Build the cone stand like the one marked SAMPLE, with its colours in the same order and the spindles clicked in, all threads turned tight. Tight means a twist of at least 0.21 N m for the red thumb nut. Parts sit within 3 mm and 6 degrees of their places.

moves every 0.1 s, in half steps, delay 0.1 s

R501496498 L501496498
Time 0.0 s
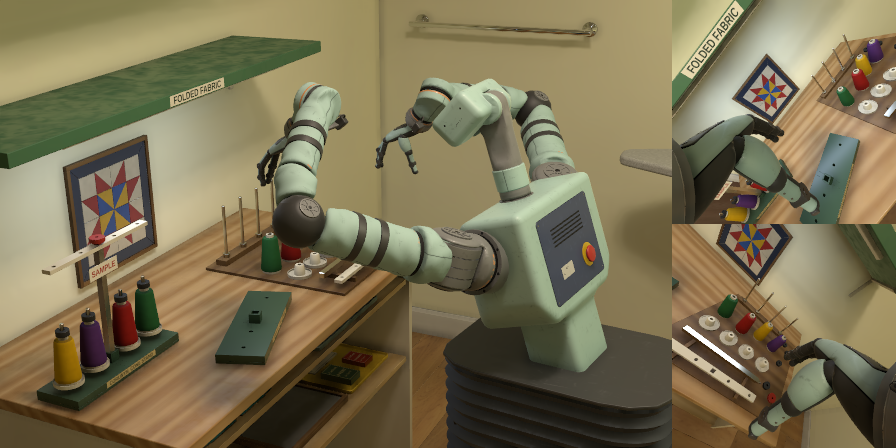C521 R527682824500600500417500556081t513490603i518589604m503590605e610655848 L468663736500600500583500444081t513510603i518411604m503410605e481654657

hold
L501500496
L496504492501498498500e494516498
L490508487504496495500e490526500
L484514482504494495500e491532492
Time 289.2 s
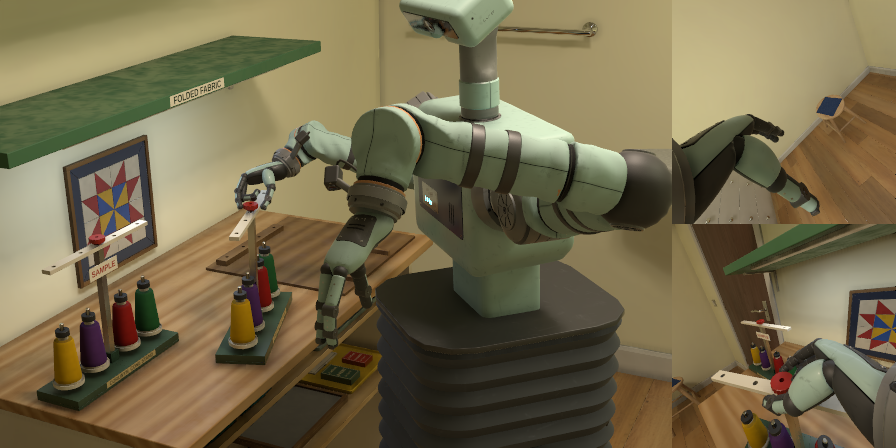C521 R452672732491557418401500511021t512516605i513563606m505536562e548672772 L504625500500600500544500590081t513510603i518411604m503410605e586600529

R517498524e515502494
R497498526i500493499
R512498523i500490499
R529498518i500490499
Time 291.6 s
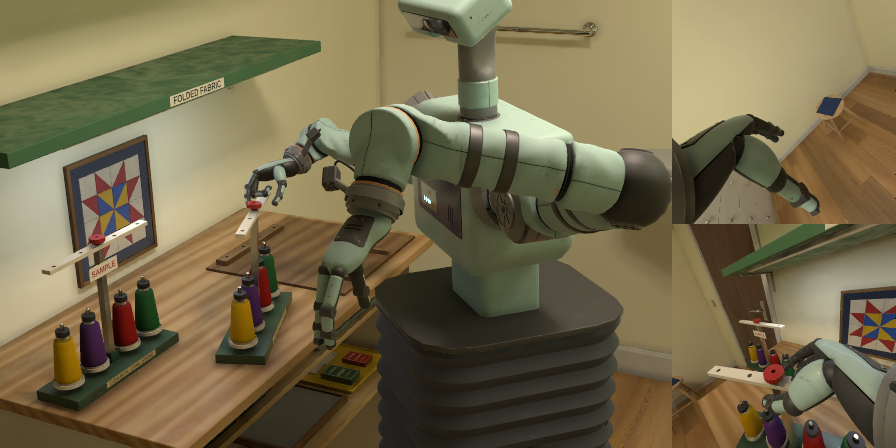C521 R457672739490557418401500512024t513516605i512568605m505536562e554671771 L503625500500600500544500590081t513510603i518411604m503410605e587600529

R448496510i501491499
R450498514i500500501
R453498491i500504501
R461498466
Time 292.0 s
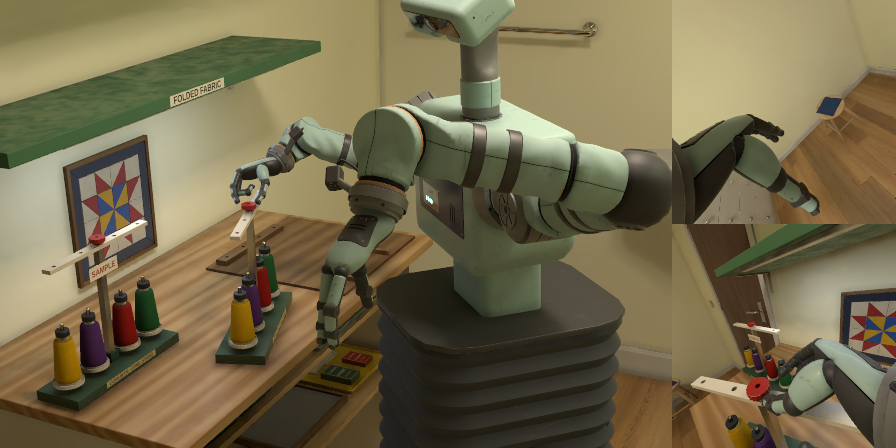C521 R446672740491556418401500511020t513516605i513559605m505536562e545670773 L504625500500600500544500590081t513510603i518411604m503410605e587600529

R492498468e487510494
R519498479t501504500
R503498474
R485496467t503503500
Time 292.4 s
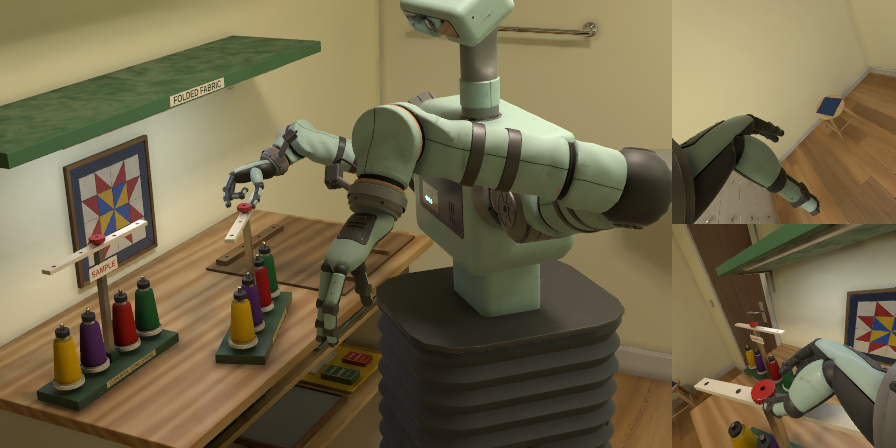C521 R445672735491557418401500511023t510514604i513562606m505536562e542671773 L504625501500600500544500590081t513510603i518411604m503410605e586600529

R515498478t504507500
R556500494t505511500
R565500511t504509499
R554498523t500501500
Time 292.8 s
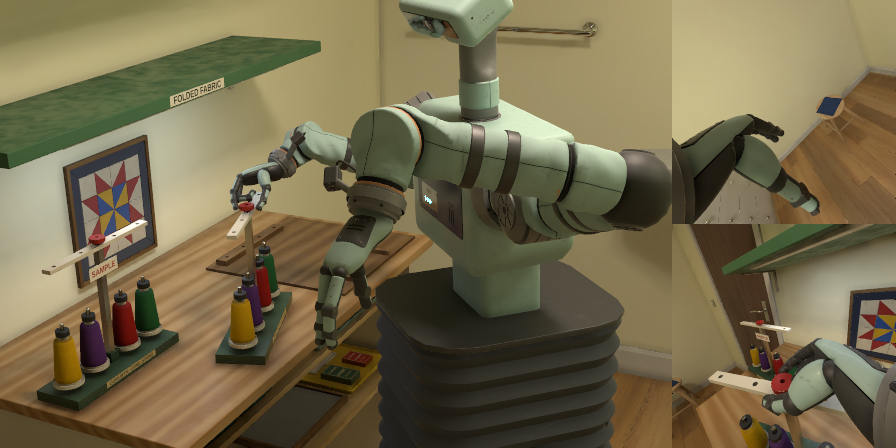C521 R451672731490557418401500511020t514517605i513563606m505536562e546671772 L504626500500600500544500590081t513510603i518411604m503410605e587600529

R523498526t499498500
R497498526e494502501
R511498524t499498500i500492499
R529498518i499491499
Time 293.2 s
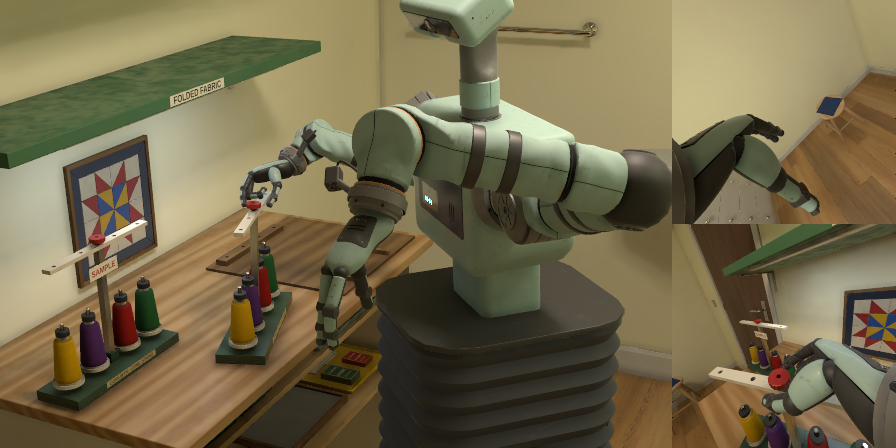C521 R454672736491557418401499511023t513517605i513568606m505536562e552671772 L504626500500600500544500590081t513510603i518411604m503410605e587600529

R502496510
R463496504i501487498
R448496510i501490498
R450498514i501499500
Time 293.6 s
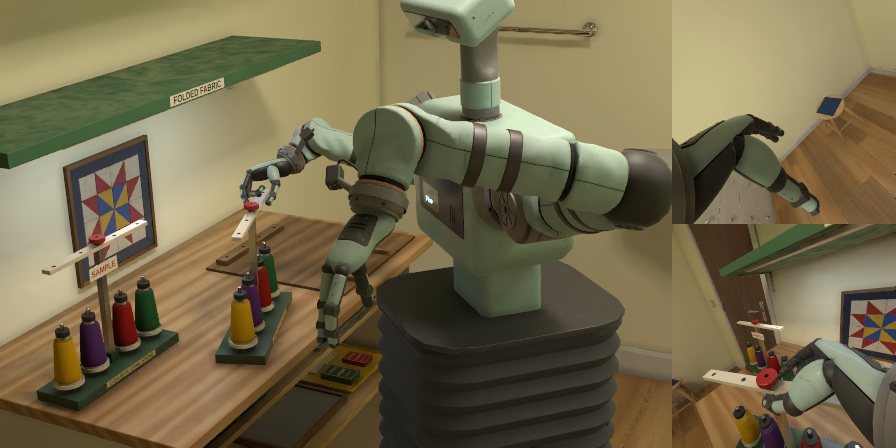C521 R452672739491556418401499511019t513516604i513559604m505536562e550670772 L504625500500600500544500590081t513510603i518411604m503410605e586600529

R453498491i500504501
R461498466
R491498467e487510494
R518498478t501503500
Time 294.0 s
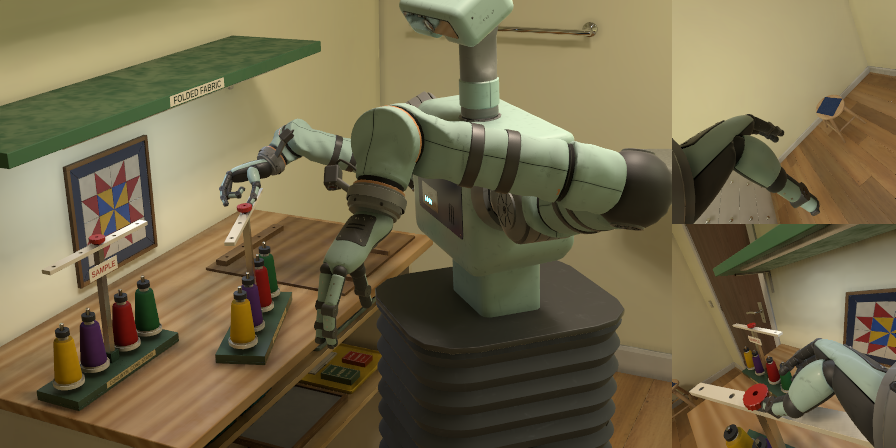C521 R443672736491556418401500511025t511512605i513561605m505536562e540670774 L504625500500600500544500590081t513510603i518411604m503410605e586600529

R503498474t503504500i500501500
R485498467t503504500
R515498478t504507500
R556500494t505512500
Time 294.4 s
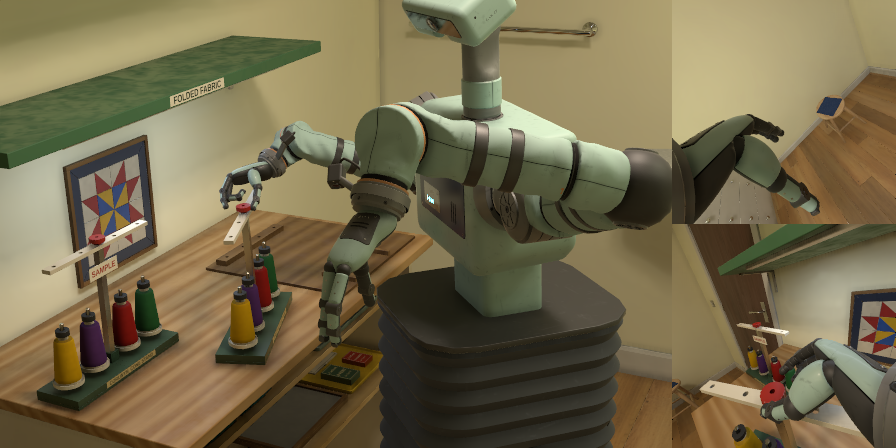C521 R444672732491557418401499511028t510509605i513562605m505536562e540671773 L505625500500600500544500590081t513510603i518411604m503410605e587600529

R565500511t504509499
R554498523t500501500
R523496526t499498500
R497498526t498497500e494502501
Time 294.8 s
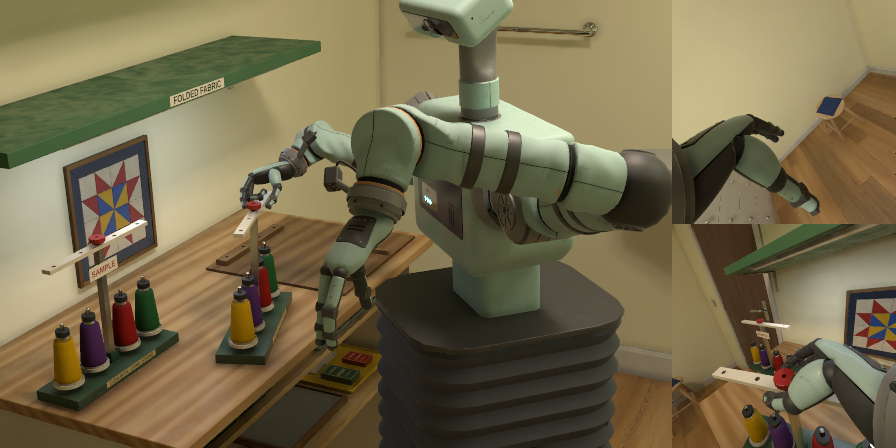C521 R455672734490557418401499511022t514519604i513569605m505536562e552670772 L504626500500600500544500590081t513510603i518411604m503410605e587600529

R511498524t499498500i500492500
R529498521i500492500
R502498510i500490499
R463496504i501488499
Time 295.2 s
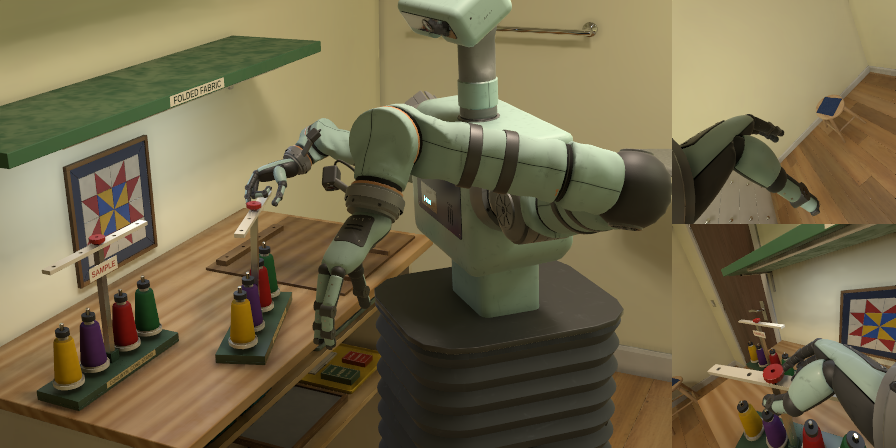C521 R457673739490557418401500512023t513516604i512568606m505536562e555670771 L503625500500600500544500590081t513510603i518411604m503410605e586600529

R448496510i501494499
R449498513500500500500i500501500
R452498490i500504500
R461498466
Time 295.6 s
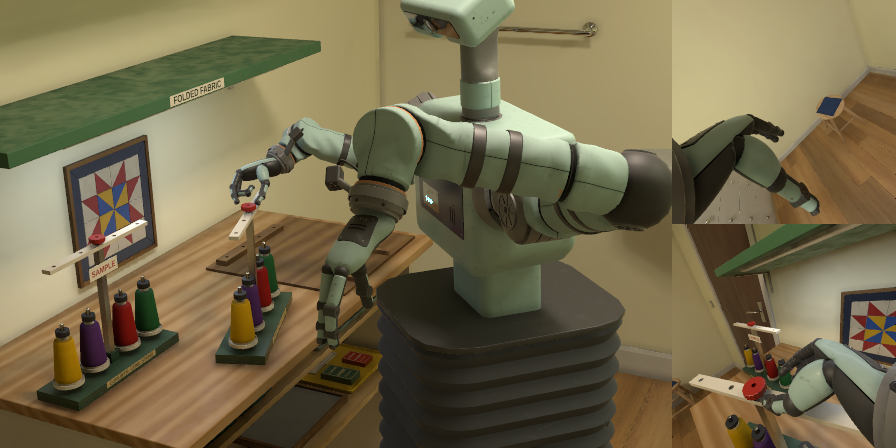C521 R446672740491556418401500511019t513516604i513560605m505536562e545669774 L504625500500600500544500590081t513510603i518411604m503410605e587600529

R494496469e489508494
R520498478
R503498471t503504500
R482498468t504504500
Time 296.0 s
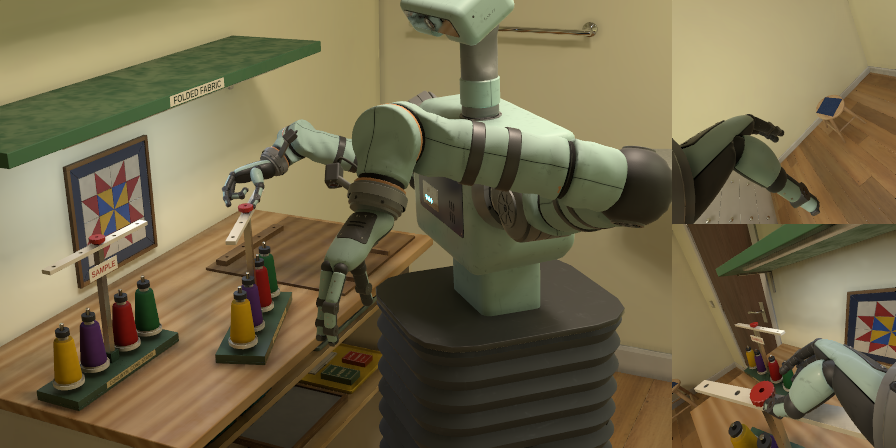C521 R445672735491556418401500511024t510513604i513563605m505536562e542670774 L504625501500600500544500590081t513510603i518411604m503410605e587599529

R509500489t505507500
R541500513t506512500
R536498516t504510500
R517498508t501503500
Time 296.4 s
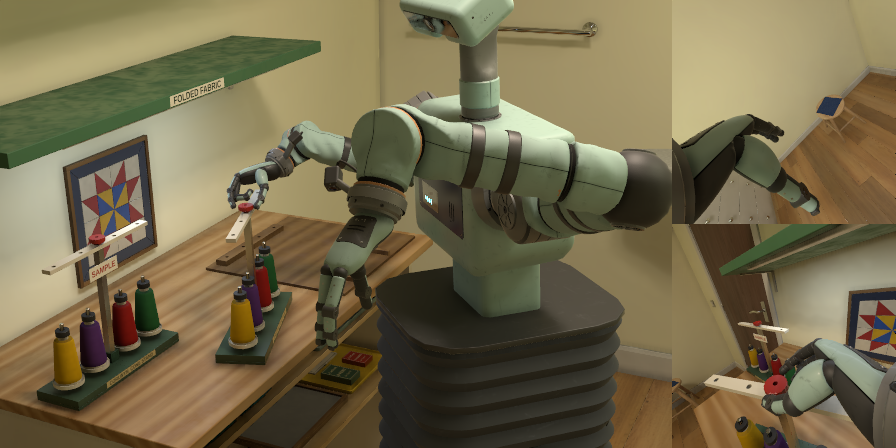C521 R448672734491557418401500511020t514517604i513563605m505536562e545670773 L504626500500600500544500590081t513510603i518411604m503410605e587599529

Rt499499500
Rt498497500
hold
hold
R508498491
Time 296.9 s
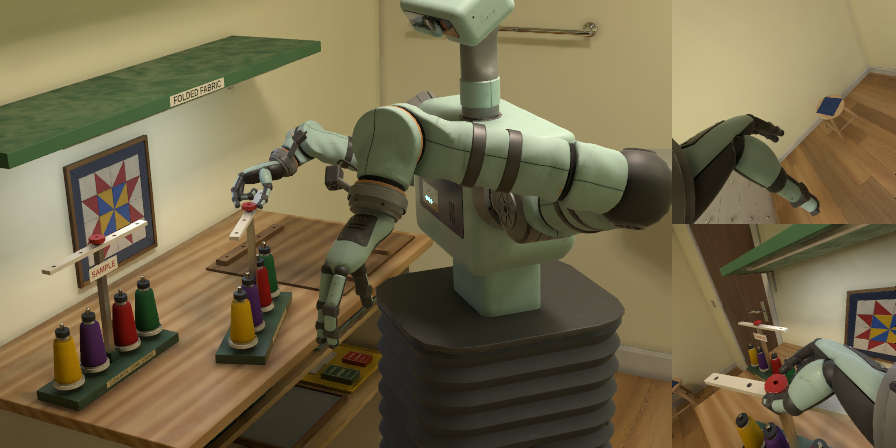C521 R450672734491556418401499511020t513517604i513563605m505536562e547670773 L504625500500600500544500590081t513510603i518411604m503410605e587599529

R517498483
R531498497
R536496516
R517498524e514500496
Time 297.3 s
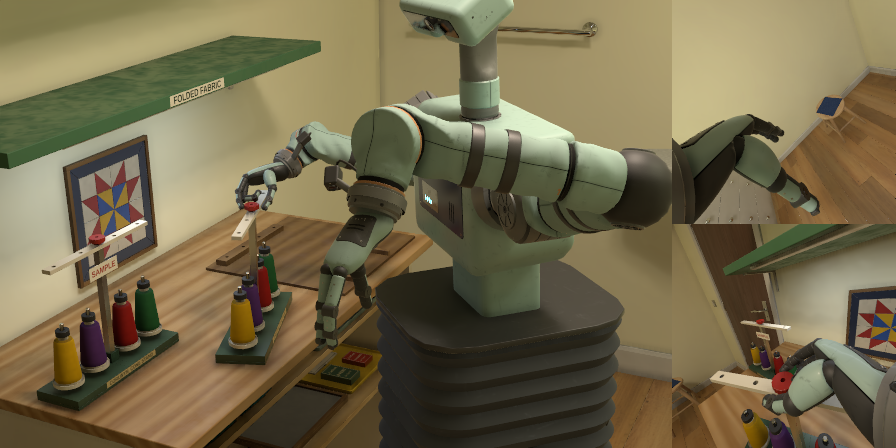C521 R453673733490556418401499511021t513516604i513564605m505536562e551670772 L504625500500600500544500590081t513510603i518411604m503410605e587599529

R497498526i500494500e494502501
R512498523i499491500e508498499
R529498518i499491500
R501498511i500489500
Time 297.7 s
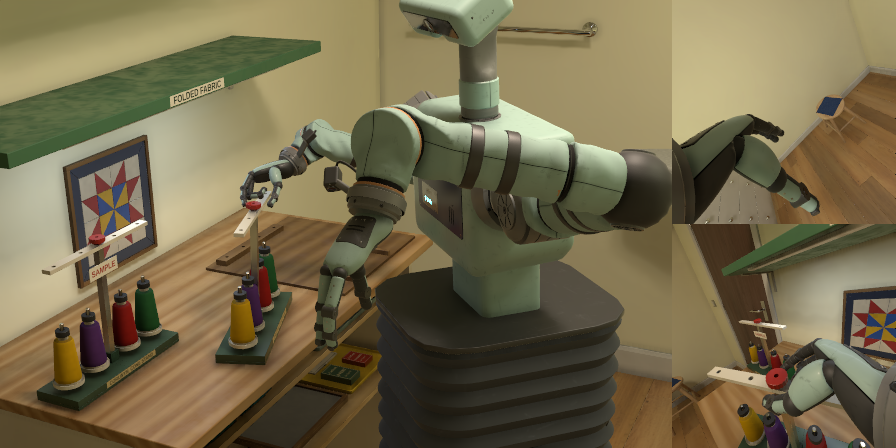C521 R455673737491556418401500511024t513516604i513569606m505536562e553670772 L504626500500600500544500590081t513510603i518411604m503410605e587600529

R462496506i501487499
R447496509i501496499
R449498513i500502500
R453498491i500504500
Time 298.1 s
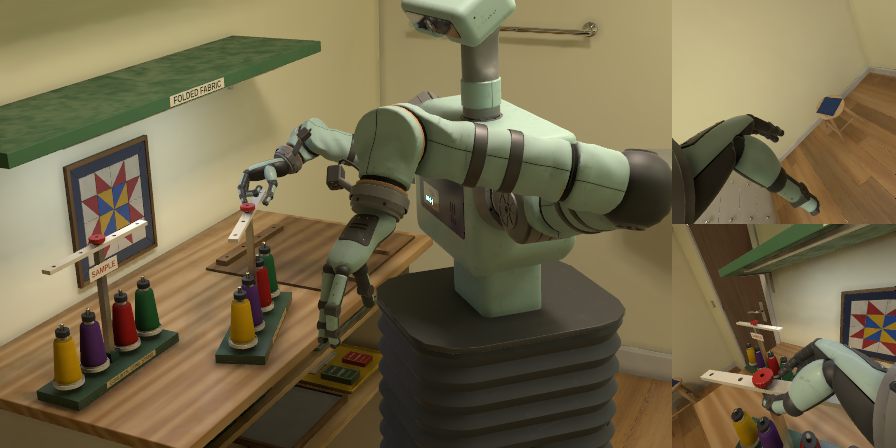C521 R450672740491556418401499511019t513516604i513558605m505536562e548669774 L504625500500600500544500590081t513510603i518411604m503410605e587600529

R461498466i500504500
R492498468i500502500
R519498479
R503498474t503504500e501510493
